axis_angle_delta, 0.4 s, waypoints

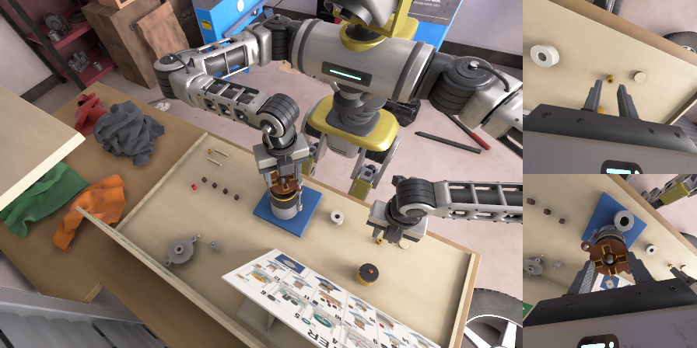R 347 -32 1037, 0 0 -100, -75 66 0, 60. L 299 235 905, 0 0 -100, -14 99 0, 28. Base. Camera 628 167 1586, -40 -38 -83, -55 83 -11

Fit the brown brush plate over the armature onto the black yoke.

right position: 0.0 0.0 -2.5; gripper: 4.7
left position: 0.0 0.0 0.0
